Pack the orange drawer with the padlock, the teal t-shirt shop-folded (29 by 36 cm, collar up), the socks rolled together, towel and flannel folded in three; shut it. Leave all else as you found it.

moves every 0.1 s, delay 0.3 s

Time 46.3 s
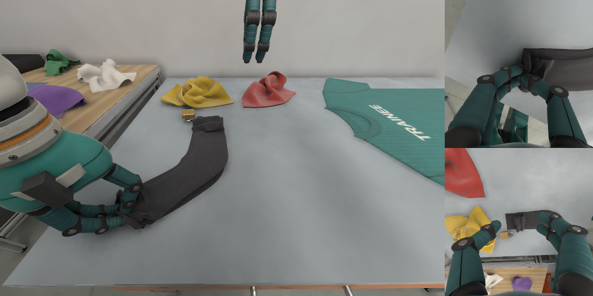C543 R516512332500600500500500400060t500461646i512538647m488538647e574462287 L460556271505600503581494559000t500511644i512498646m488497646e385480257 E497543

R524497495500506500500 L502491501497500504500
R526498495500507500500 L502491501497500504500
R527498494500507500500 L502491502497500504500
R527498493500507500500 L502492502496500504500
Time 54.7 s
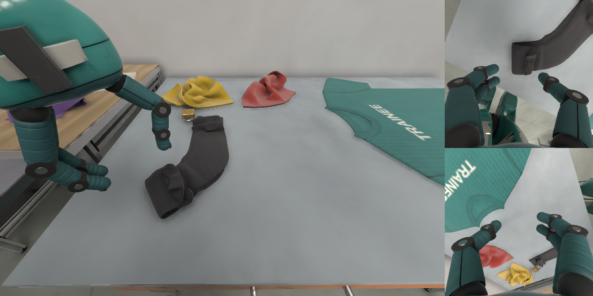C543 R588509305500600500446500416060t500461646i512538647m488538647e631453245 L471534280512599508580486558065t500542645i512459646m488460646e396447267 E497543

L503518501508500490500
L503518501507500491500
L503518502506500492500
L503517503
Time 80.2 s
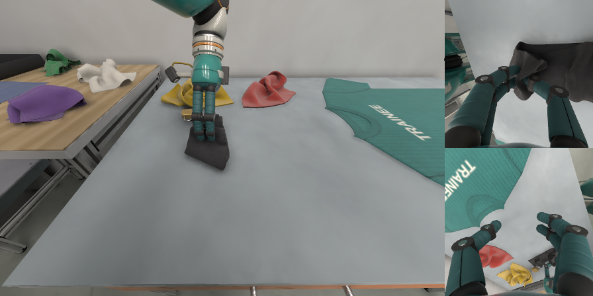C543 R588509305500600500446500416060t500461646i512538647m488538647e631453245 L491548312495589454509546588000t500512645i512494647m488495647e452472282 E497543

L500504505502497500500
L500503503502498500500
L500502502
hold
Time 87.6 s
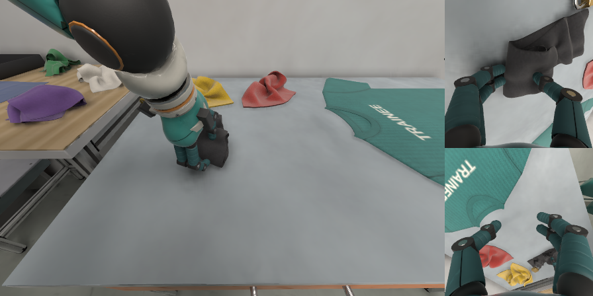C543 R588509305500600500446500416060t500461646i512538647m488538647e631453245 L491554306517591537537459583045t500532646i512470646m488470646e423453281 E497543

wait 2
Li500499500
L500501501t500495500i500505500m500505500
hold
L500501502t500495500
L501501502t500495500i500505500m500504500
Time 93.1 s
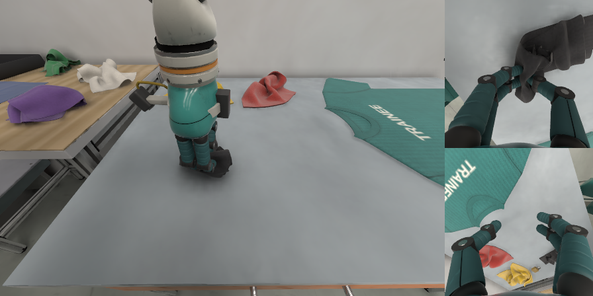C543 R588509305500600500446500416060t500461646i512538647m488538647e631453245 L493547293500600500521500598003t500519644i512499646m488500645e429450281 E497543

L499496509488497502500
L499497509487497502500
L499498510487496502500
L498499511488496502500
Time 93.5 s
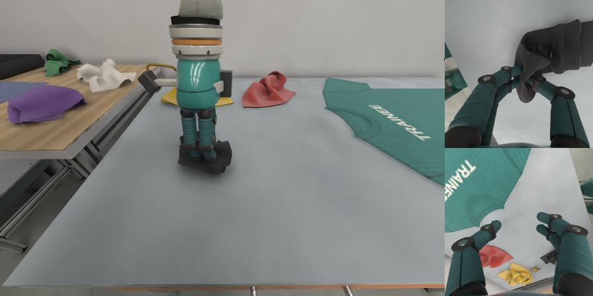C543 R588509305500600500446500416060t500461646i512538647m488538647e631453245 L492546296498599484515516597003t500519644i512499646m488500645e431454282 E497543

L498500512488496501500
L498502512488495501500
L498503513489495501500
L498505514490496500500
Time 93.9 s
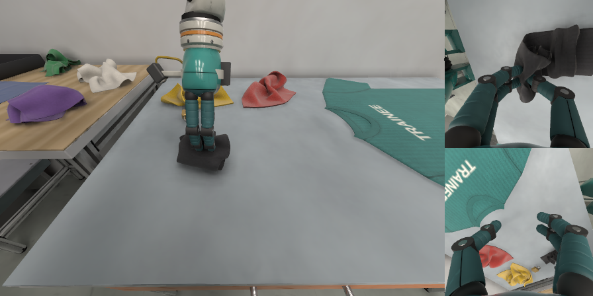C543 R588509305500600500446500416060t500461646i512538647m488538647e631453245 L492544300497594465509535593002t500518644i512499646m488499645e436461283 E497543

L498505513491496500500
L498504510493497501500
L499503506495498501500
L499502502
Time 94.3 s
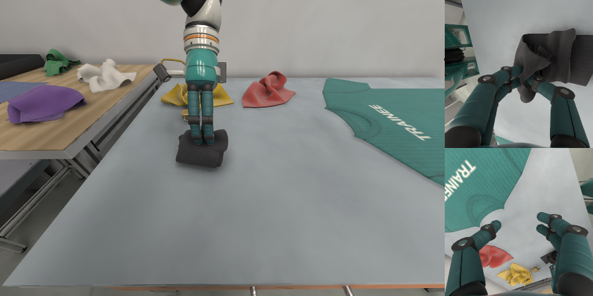C543 R588509305500600500446500416060t500461646i512538647m488538647e631453245 L491546305499587450503550586002t500518644i512498646m488499645e445470282 E497543

hold
hold
hold
hold
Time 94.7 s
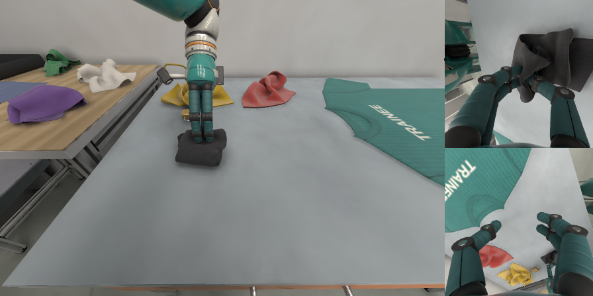C543 R588509305500600500446500416060t500461646i512538647m488538647e631453245 L490546307500583444500556583002t500518644i512498646m488499645e450473282 E497543

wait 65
L500501502
L500502503501500500500
L500503504502500500500
L499503506503500500500
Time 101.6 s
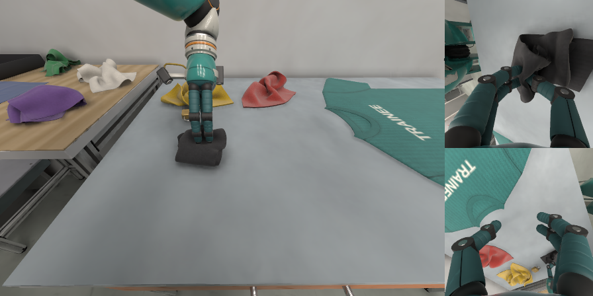C543 R588509305500600500446500416060t500461646i512538647m488538647e631453245 L490546307500583445500555583002t500518644i512498646m488499645e450473282 E497543

L499504507503500500500
L499505507503500500500
L499505507503500500500
L499504506503500500500
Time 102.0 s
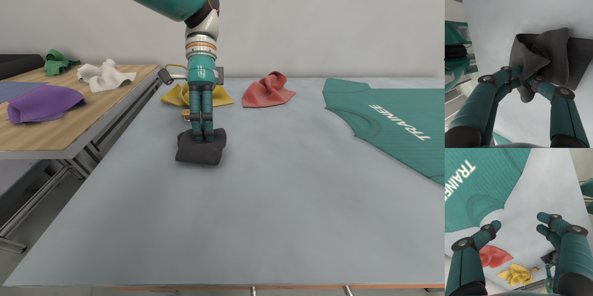C543 R588509305500600500446500416060t500461646i512538647m488538647e631453245 L490548309500585448500552585002t500518644i512498646m488499645e451473281 E497543

L500503504502500500500
L500503503502500500500
L500502502
hold
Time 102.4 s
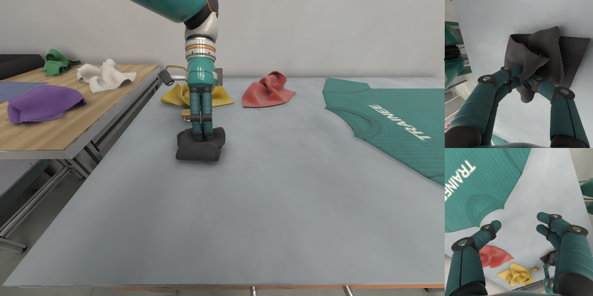C543 R588509305500600500446500416060t500461646i512538647m488538647e631453245 L490549312500587451500549587002t500518644i512498646m488499645e452474281 E497543

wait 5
L500500501t500478490i500517490m500514491
L500499501t500489496i500502496m500500497
Lt500503501i500484500m500482501
L500499501t500510502i500480500m500476502
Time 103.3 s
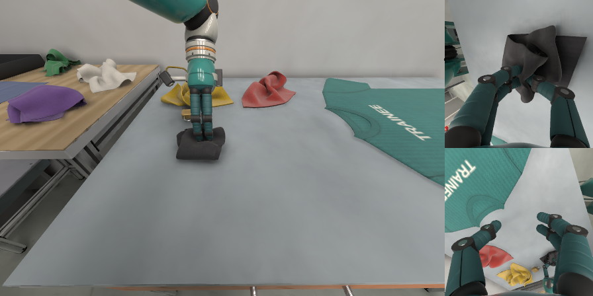C543 R588509305500600500446500416060t500461646i512538647m488538647e631453245 L490550313500588452500548588002t500518644i512498646m488499645e452474281 E497543

L500499501t500512502i500477500m500476501
L500498501i500484500m500485500
Lt500503500i500493500m500495500
L500499501
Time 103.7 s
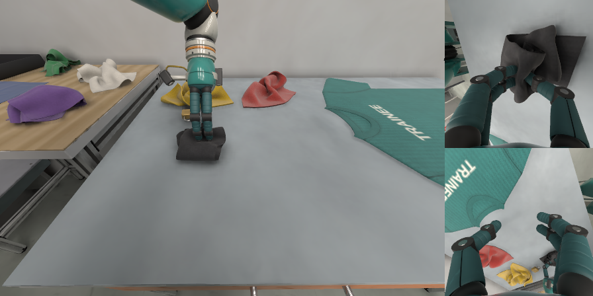C543 R588509305500600500446500416060t500461646i512538647m488538647e631453245 L490549313500588452500548588023t500523645i512483646m488482646e452474281 E497543

L500499501i500501501
L500498501
hold
L500499500
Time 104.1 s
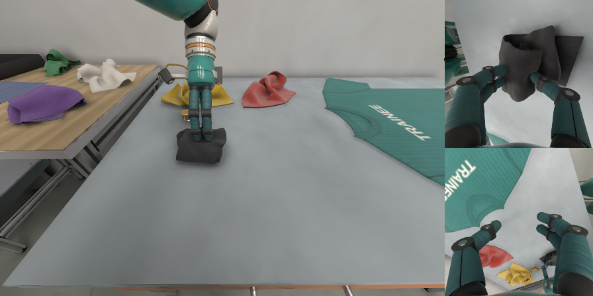C543 R588509305500600500446500416060t500461646i512538647m488538647e631453245 L490549314500588452500548588038t500528645i512473646m488473646e453474281 E497543

L500499500
hold
hold
hold
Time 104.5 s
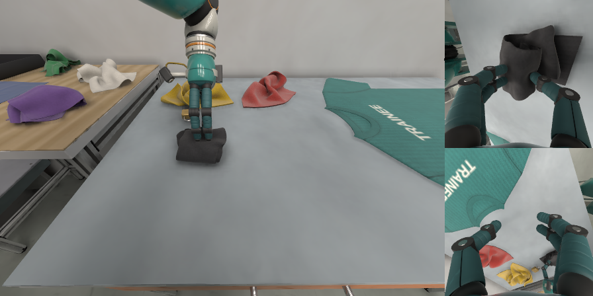C543 R588509305500600500446500416060t500461646i512538647m488538647e631453245 L490548314500588452500548588038t500528645i512473647m488473646e453473281 E497543

L500497501502501500500t500509500i500491499m500492500
L500492502504501500500t500517500i500483499m500483500
L500487503506502500500t500524500i500476500m500476500
L500485503508503499500t500524500i500476500m500476500
L501484502509503499500t500516500
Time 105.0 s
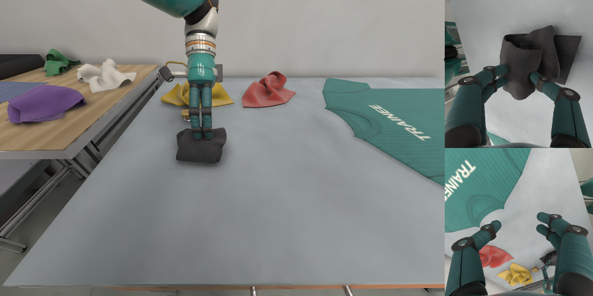C543 R588509305500600500446500416060t500461646i512538647m488538647e631453245 L490546314499589455501545589052t500535645i512466647m488467647e450471282 E497543

L500484500510502500500
L500484498510502500500
L500485497510502499500
L500486495511502499500
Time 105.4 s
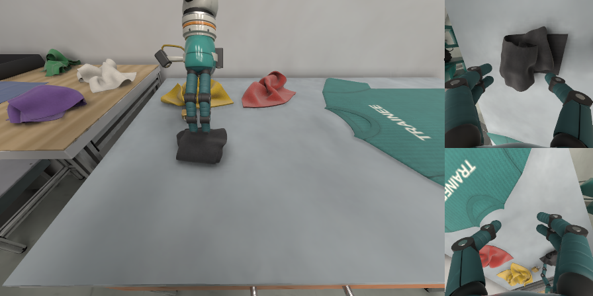C543 R588509305500600500446500416060t500461646i512538647m488538647e631453244 L490540316498595468505532594097t500558646i512444647m488444647e442461283 E497543

L499487493511502499500
L500489492510501499500e486477496
L500491492508501499500
L500493493506501500500
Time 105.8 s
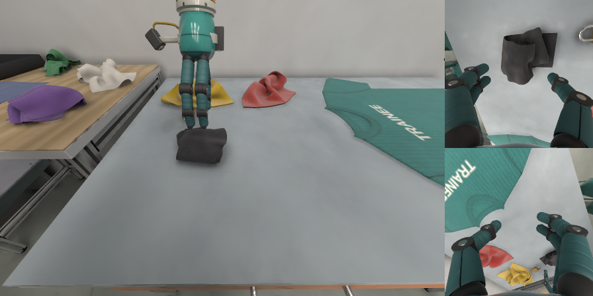C543 R588509305500600500446500416060t500461646i512538647m488538647e631453245 L490534314499599484509516598099t500558646i512443647m488443647e433450282 E497543

L500496495505501500500
hold
hold
L500500500
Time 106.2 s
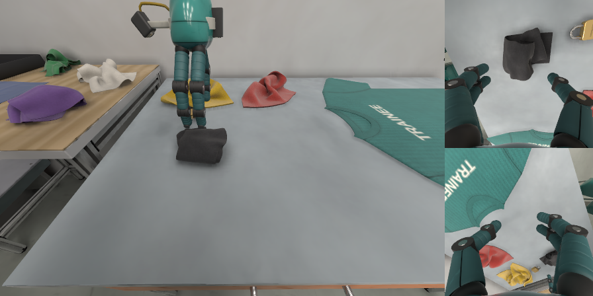C543 R588509305500600500446500416060t500461646i512538647m488538647e631453245 L490531311499600494510507599099t500558646i512443647m488443647e430444281 E497543

hold
L500500499t500494500i500504500m500504500
L499502496503500500500t500486500i500512500m500512500
L497505492506500500500i500512500
L496509488509500499500t500492500i500512500m500512500
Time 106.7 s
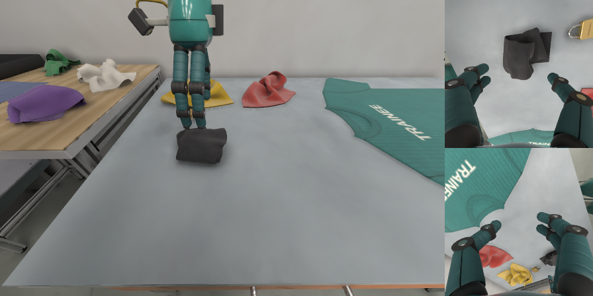C543 R588509305500600500446500416060t500461646i512538647m488538647e631453245 L490531311499600495511505599098t500558646i512443647m488443647e429443280 E497543

L496511485511500499500t500497500i500512500m500512500
L496514485513499499500t500498500i500511500m500511500
L496516486514499499500t500495500i500505500m500505500
L496517488515500498500t500493500i500504500m500504500
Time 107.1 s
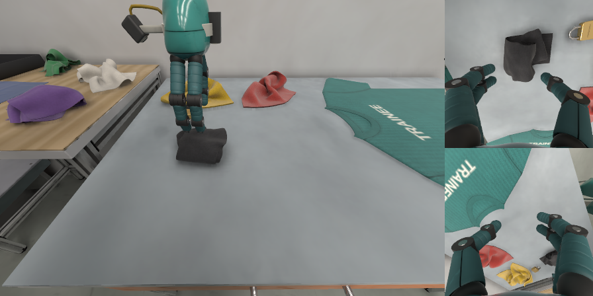C543 R588509305500600500446500416060t500461646i512538647m488538647e631453245 L489534306501600508511492599071t500545646i512458647m488458647e426440279 E497543

L497517491515500498500t500500499i500501500m500501500
L498518494514500499500t500494499i500508499m500508499
L500518497512500499500t500497500i500502500m500502500e506515505
L501518500507499499500t500495500e505515504
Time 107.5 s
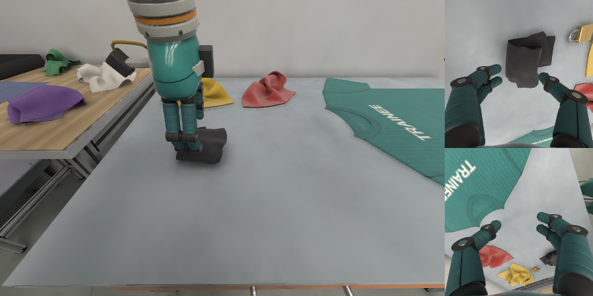C543 R588509305500600500446500416060t500461646i512538647m488538647e631453245 L487540302503596527510473596059t500540646i512464647m488464647e426440279 E497543

L501517503t500493500i500503500m500503500e504514503
L500513505501500500500t500498500i500499500m500499500e502511502
L500510504e501508502
L500505502e501504501
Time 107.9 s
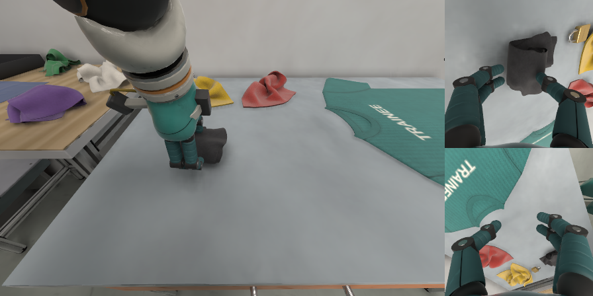C543 R588509305500600500446500416060t500461646i512538647m488538647e631453244 L487548301504592540509460591053t500537645i512467646m488467647e428446281 E497543

Lm500498500
hold
hold
hold
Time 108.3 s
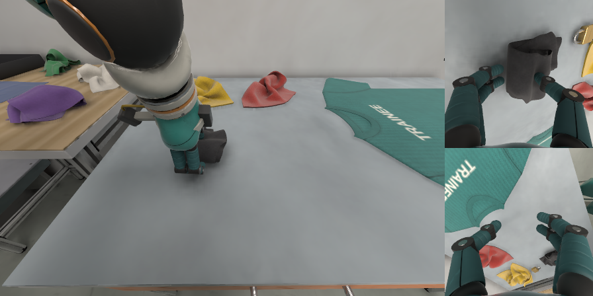C543 R588509305500600500446500416060t500461646i512538647m488538647e631453244 L487552303504591540510459591051t500535645i512467646m488467646e428448281 E497543

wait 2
L500502500
L500503501
L500503501
L500503500
L500504500
